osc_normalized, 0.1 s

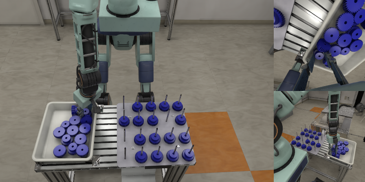R 374 -173 44, -18 -19 -97, 71 -71 1, 40. Base. Camera 958 -6 871, -64 6 -76, 5 100 4

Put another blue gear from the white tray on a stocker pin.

[0.000, 0.000, 0.000, 0.000, 0.000, 0.000, 0.43, 0.000, 0.000, 0.000]
